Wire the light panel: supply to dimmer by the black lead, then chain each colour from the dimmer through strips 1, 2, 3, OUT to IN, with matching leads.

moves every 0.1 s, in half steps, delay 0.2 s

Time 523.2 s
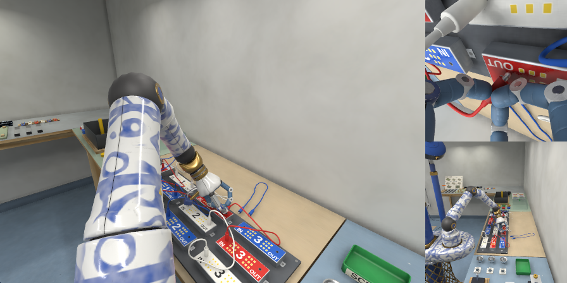C521 R516617397559580485501518598004t500487634i504502628m492509633e468513347

R502488499527522540500
R499492498534526546500t500506496i500500501m504493496
R499496498535528548500t500507495i499500500m505493495
R497500497536530552500i498500500m506492495
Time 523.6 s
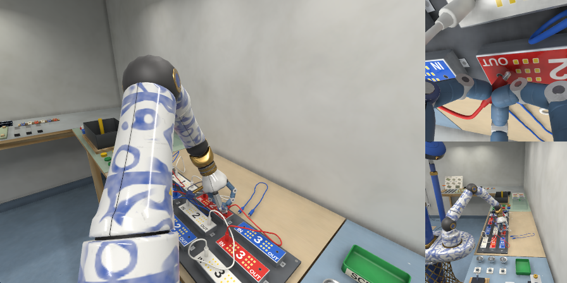C521 R516616397534594494513502599004t500487634i504502629m492509633e480504341

R497502497536530552500
R497502497531528550500
R497502499524524544500
R499502498518518536500
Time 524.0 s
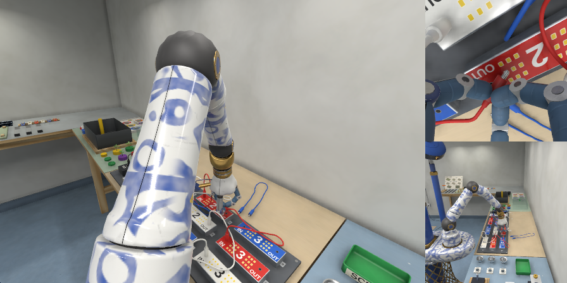C521 R514617396501599514535487593003t500487634i504501628m493509633e497497332

R499500498513512525500
R499500498507506515500
R498500501502502505500
hold
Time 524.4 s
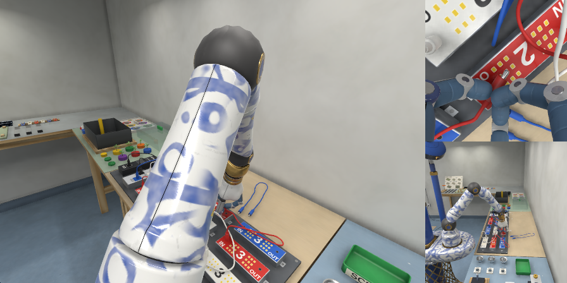C521 R513617396485596524546486587003t500487634i504501628m493509633e509497328

hold
hold
R500504500
R499508498
R499508498
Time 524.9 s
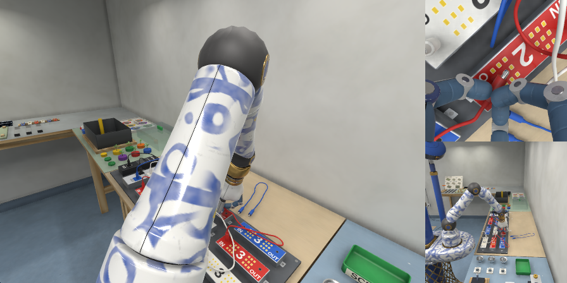C521 R513617397484596524547486587003t500487634i504501628m493509633e509498328

R499508498
R500508500
R500508500
R500506500
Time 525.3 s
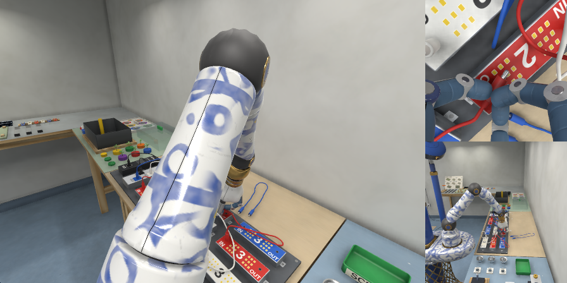C521 R513619396484596524547486587003t500487634i504501628m493509633e510499329

R500504500
R500504500
R500504500
R500504500
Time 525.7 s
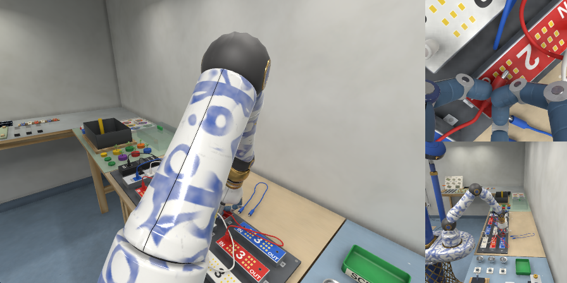C521 R513620397484596524547486587003t500487634i504501628m493509633e510499329

R500500500
hold
hold
hold
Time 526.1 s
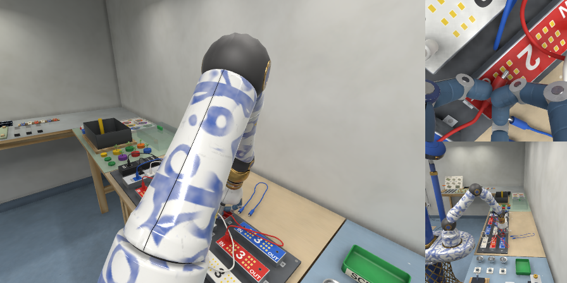C521 R513620397484596524547486587003t500487634i503501628m493509633e510499329

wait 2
Rt500508495i499500500m506493495
R502498499503500501500t500505496i501501501m503495496
R501494497t500499498i508505503m497498498
R503490497501498502500t500500499i507504504m497498499
R502488499503488503500t500494499i511507503m492501500
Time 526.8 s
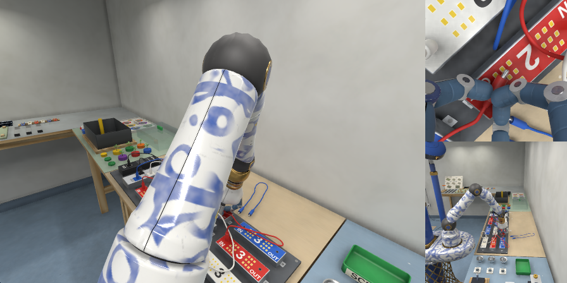C521 R513620396484595525547485587005t500487633i505502629m493510632e511499328

R503488501508478507500t500494500i508505502m491501501
R502490499510472508500t500495500m492500501
R500490500511470510500t500499500m497500500
R498490501509470511500
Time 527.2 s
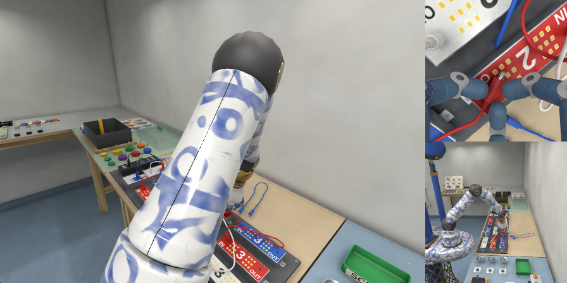C521 R513618396477594526535483592021t500481633i516509632m484510633e516499326

R498490501509472511500
R500492500510472508500
R500492500510474508500
R500494500505482506500
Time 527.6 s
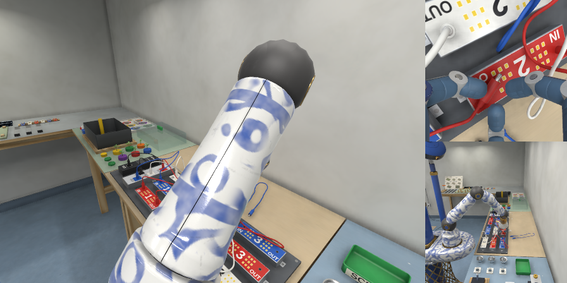C521 R513616396465590527517478596022t500481633i516509633m484510632e525502323

hold
hold
R500500500
R500502500500498500500
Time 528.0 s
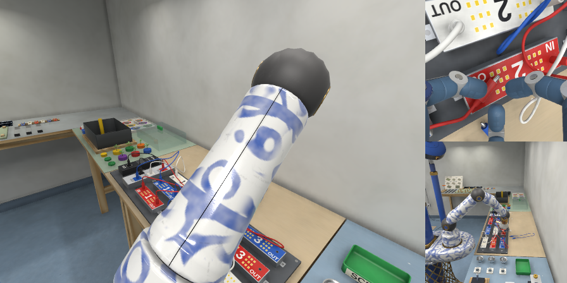C521 R512615396460588526510476597022t500481633i516509633m484510632e527504322

R502504499500488500500
R504506500500476500500
R506506499500468500500
R506508499500470500500
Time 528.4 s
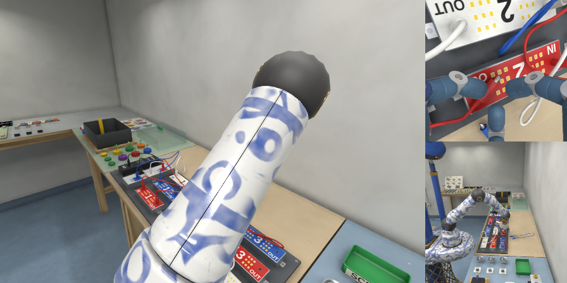C521 R513616396458588521499477597022t500481633i516509633m484510632e529506323

R504510498500480500500
R502510499
R502510499
R502510499
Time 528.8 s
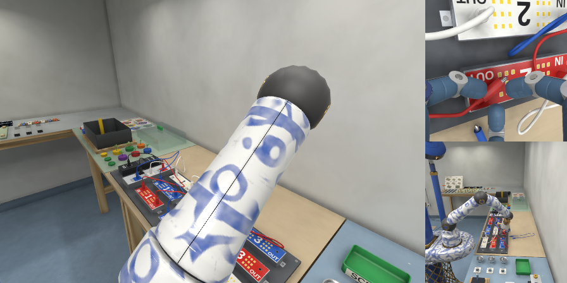C521 R514618396456588515487477596022t500481633i516509633m484510632e531510325

R502510499
R500510500
R500510500
R500510500
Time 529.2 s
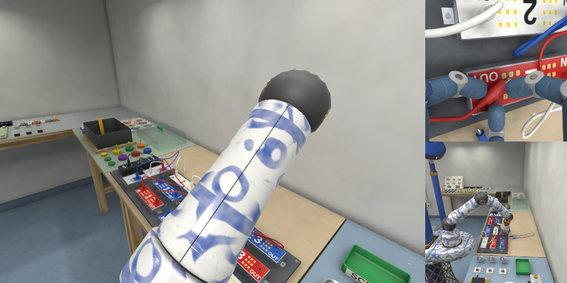C521 R514620396456588516487477596022t500481633i516509633m484510632e531511326

R500510500
R500498500
R500498500m499499501
Rt500499501
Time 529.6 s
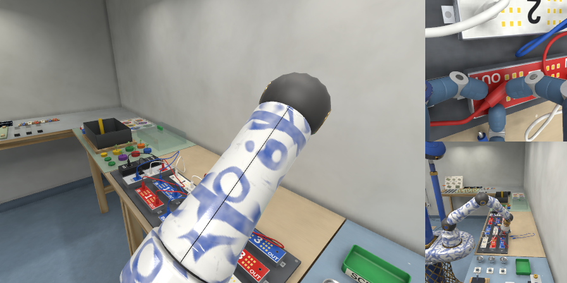C521 R514621396456588516487477596021t500482632i516509633m484510632e531511326

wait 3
R500506500
R500514500
hold
Rm499499502
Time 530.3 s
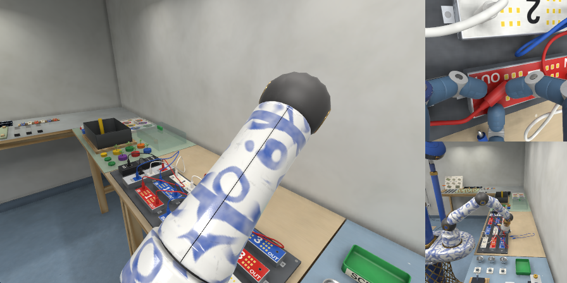C521 R514621396456588516487477596021t500482632i516509633m484510632e532512327

Rm498499502
Rt500498503
Rt500500502i498499500m500498502
R498512501t500503502i496498500m502497502
Rm502497501
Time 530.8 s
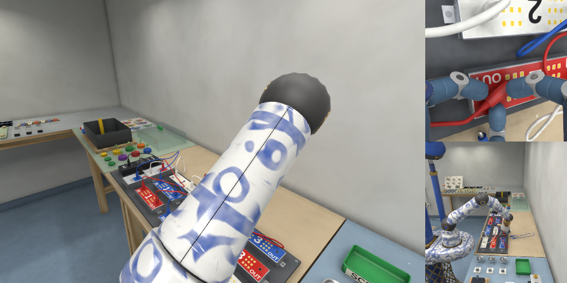C521 R514622396456588516487477596020t500483631i517510632m486510631e532512327

R498514501t500503501m498500501
Rt500503501
Rt500503501
Rt500499501i498499500m500499501
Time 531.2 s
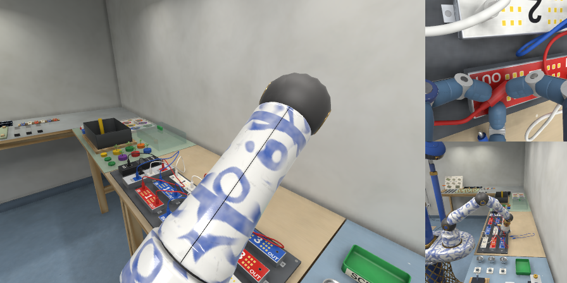C521 R514622396456588516487476596016t500487631i517509632m487509631e532512327

R500514500500500500500t500500499i495497498m503497499
Rt500502497i492495495m507495496
Rt500504497i490495495m507494496
Rt500503498i493496497
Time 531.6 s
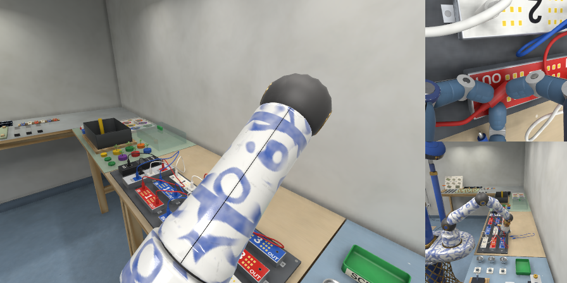C521 R514622396456588516487476596014t500488631i516509630m488509630e532512326

R498512501i498499501
Ri501500504
hold
Ri502501505m505492496
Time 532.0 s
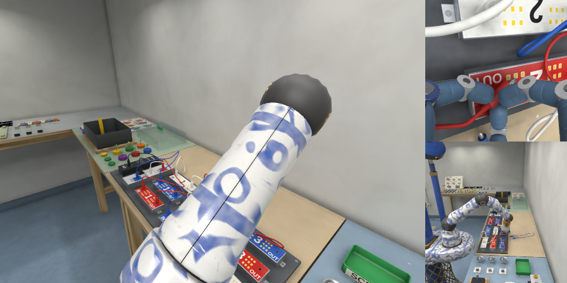C521 R514622396456588516487476596009t500489630i510506626m489509630e532512327

hold
hold
Rt500504498i503501505m505491495
hold
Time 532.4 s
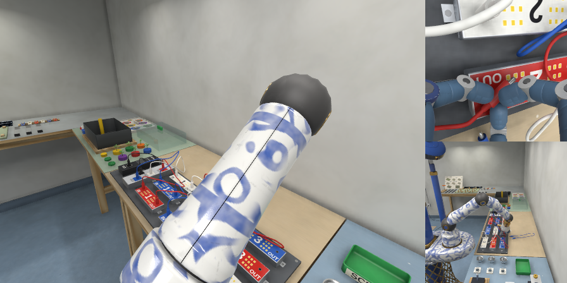C521 R514622396456588516487476596009t500489630i510506627m489509631e532512327

R498508501t500503498i504502506m504491495
R500498500
R499486498m503491495
R497476499m504492495
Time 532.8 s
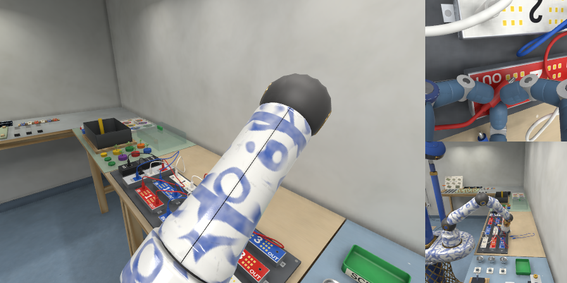C521 R514622396456588516487476596011t500488631i512507629m488508631e532512326

R498470501t500503498m503495497
R501468502t500502499m503497498
R501474502i501500500
Rt500503498
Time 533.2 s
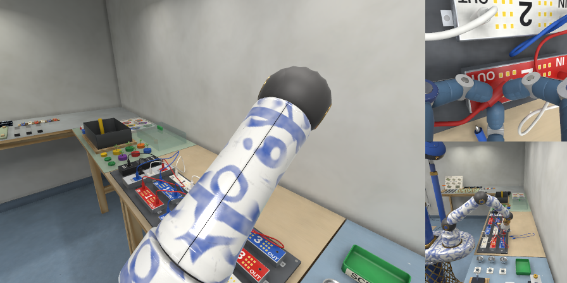C521 R514615396456588516487476596013t500487631i514508632m487507631e530508324

R500498500t500502499m502498499
Rt500501499i499500498m501499499
hold
Ri499500499
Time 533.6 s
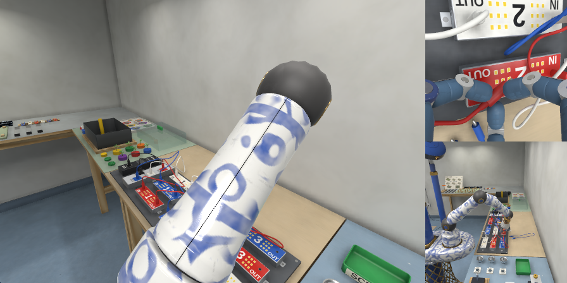C521 R514615396456588516487476596014t500487632i515508632m487507631e530508324

R500498500498500495500i499500500m502498499
R497498499494500483500
R496496500490498469500
R493494499487498456500
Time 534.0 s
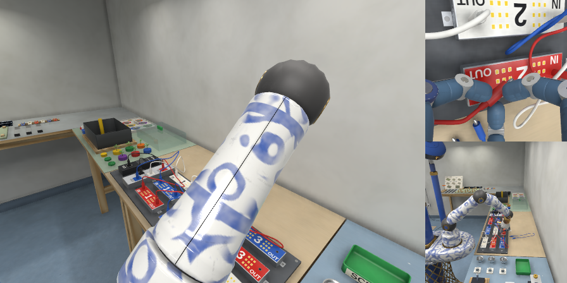C521 R514615396463592514486480597013t500487631i513508631m487507631e527506325

R493492499482498445500t500503499i499499500m503498499
R494492501481498438500i498499499m503498498
R494492501479496435500t500504498m504497497
R497496499479496435500i498499499
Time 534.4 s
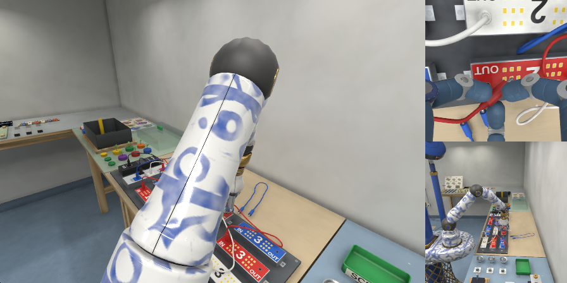C521 R514613396494600504480495598012t500487632i512507631m488508632e507499331

R500498500479498435500t500504497m505496496
R502502499479498433500
R504502498478498436500
R504504498481498443500i500499500
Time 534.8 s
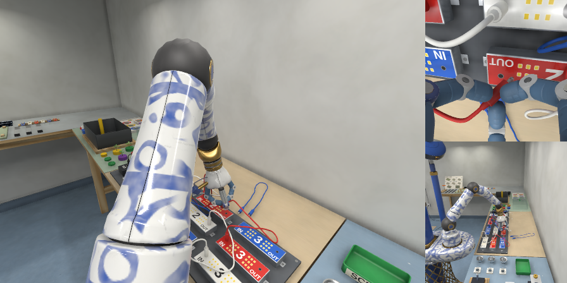C521 R515612395538592490481519596010t500488631i511507630m488508631e485503340

R504506498486498454500
R504510498490498467500
R501510497494500481500i501500501m503495497
Rt500503498i502501501m503496497
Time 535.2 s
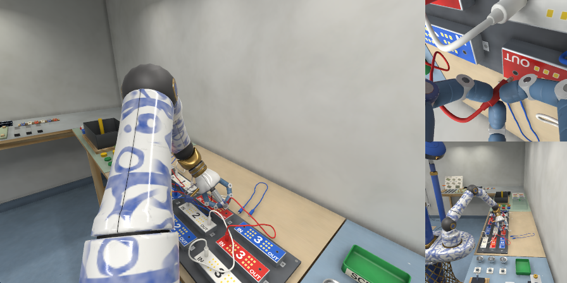C521 R516613395566573482488533594010t500488631i511506630m489508631e472512347

Ri502501502
hold
hold
hold
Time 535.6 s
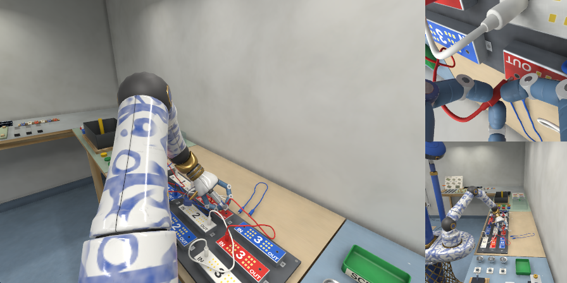C521 R516613395568571481490535593011t500488631i513507631m488508631e471513348

hold
R500502500505500498500
R500504500512502497500
R500506500510502498500
R503506501505500498500
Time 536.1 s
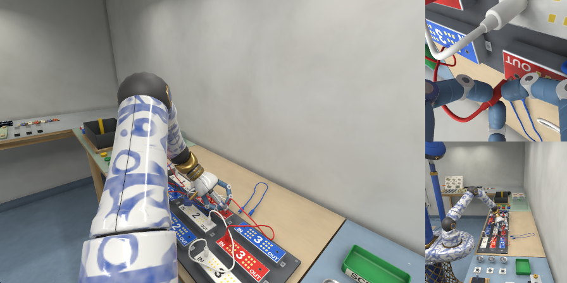C521 R516614395569571483490533594012t500488631i513507631m488508631e470513347

R505508502
R508508503500500500500
R508506503
R507506501501500502500
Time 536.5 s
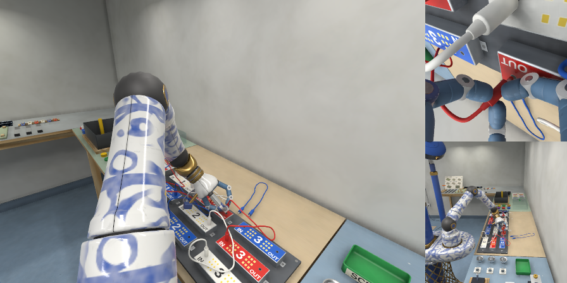C521 R517615395570570485491529595012t500488631i513507631m488508631e469514348

R503506501502500505500
R500506500502500510500i499500500
R498506501504500514500t500504497m504495496
R498506501506500517500i499500500
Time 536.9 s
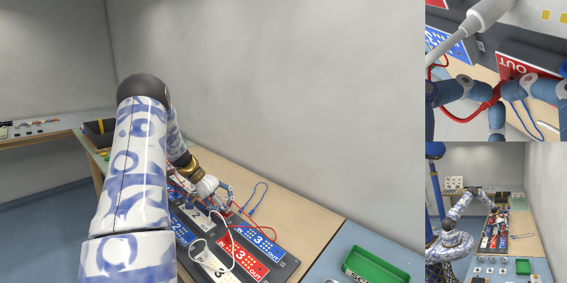C521 R518616396567573486490528595011t500487632i512506631m488508631e471513347

R498504501m505496496
hold
hold
R494502501502500504500t500506496i496498497m507496495
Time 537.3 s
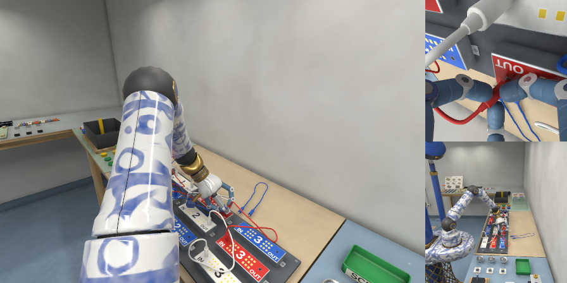C521 R518617396561578487488525596011t500487631i512506630m487507631e474511346

R490502502t500507496m508495495
R488504503500500504500
R489506505500500504500
R493506503
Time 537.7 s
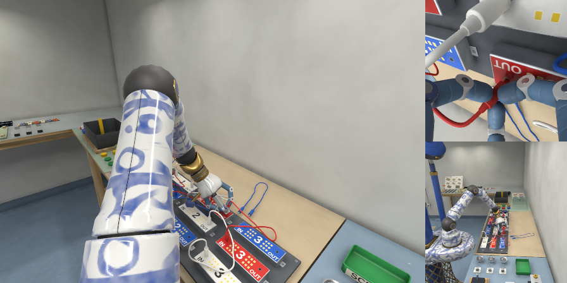C521 R516617396560579488488524596008t500488631i509504628m488508631e474510346

R496506502
R500508500
hold
R500508500
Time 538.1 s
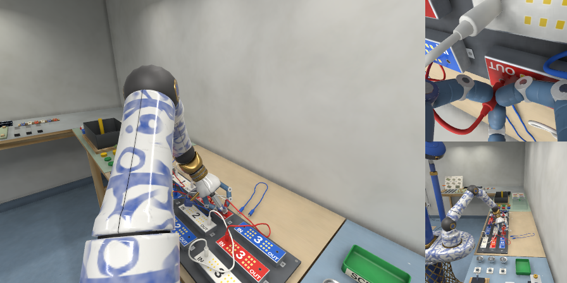C521 R515617396559580488487524596008t500488631i508504628m488508631e475510346

hold
hold
hold
R501504502504500514500t500509494i495498497m511491491
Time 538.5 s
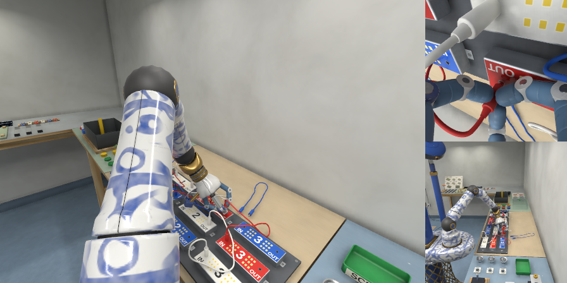C521 R515618396559580488488524596007t500488631i508504628m488508630e475511346

R503502501510500526500t500512492i492496494m514489488
R504502500513500534500
R500502500512500532500
R499502503507500521500i494496496m515489488
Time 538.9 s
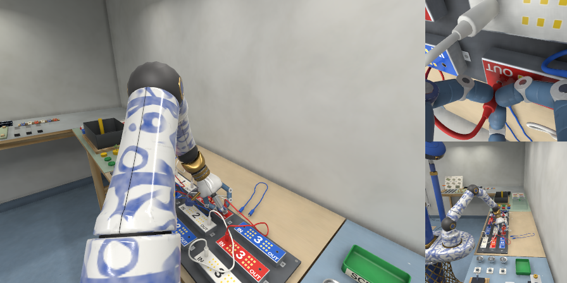C521 R516618396549587491485518597007t500488631i507504627m488508630e481506343

R499504503
R498508501
hold
R498510501
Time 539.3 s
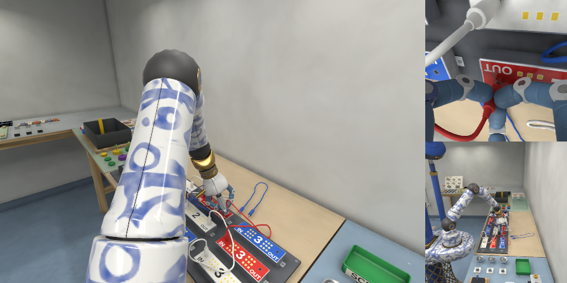C521 R516618396539592495483512598007t500488631i506503626m488508631e485504341

hold
hold
Rt500513490i495497498m515488487
hold
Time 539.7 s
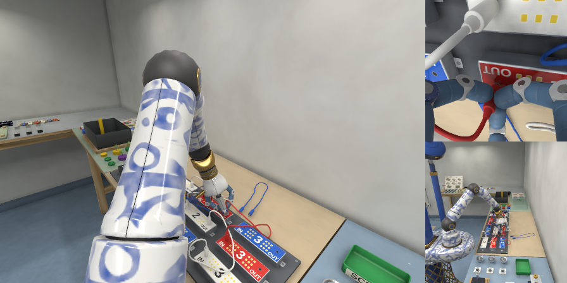C521 R515619396538592495483512598006t500488631i506503626m488508631e485504341

hold
R499504503t500507495i498498499m508494494
R499500503500500504500t500500501i499500500m501500500
R501490502497502517500t500499500i501500500m499500500
R503478501494504531500t500498500i502501500m498501500
R507472501500504539500t500498499i503502500m498501500
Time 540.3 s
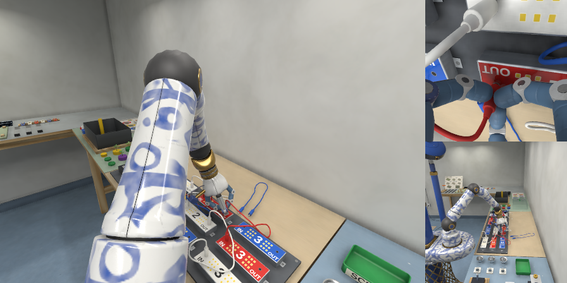C521 R515618396534594494483512598007t500487632i506503626m488509632e488504341

R506472499510502542500t500497499i503502500m497501499
R506480499513500538500t500496500i503502501m498501500
R508488499511500530500t500502501i504503506m501498501
R504494500506500519500t500505501i502501506
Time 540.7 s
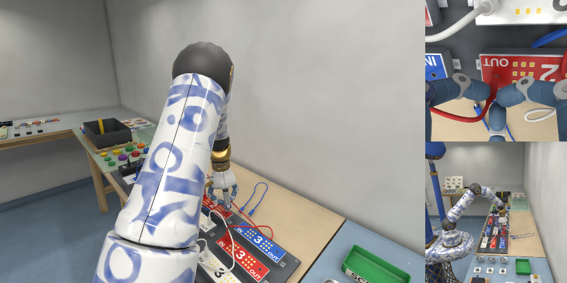C521 R516613396508600497482504598014t500483631i510505626m485510631e501501335

hold
Rt500505501i498499502m503497501
R500500500t500504500i496498500m504497500
Rt500505500i496498500
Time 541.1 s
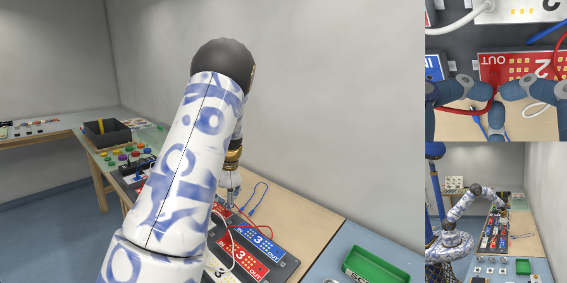C521 R516613396500600500482500598010t500488633i512506632m487507632e506501333

Rt500503500i496498500m505498500
Rt500499500i496498501m501500500
Rt500499499i496498500m500499499
Ri495497500
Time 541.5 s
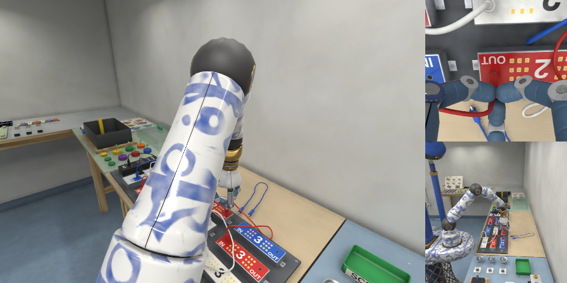C521 R516613396500600500482500598004t500491634i507504633m490507634e506500333

Ri495497499
Ri495497500
Rt500504498i496498496m505497497
Rt500507496i493496493m509495494
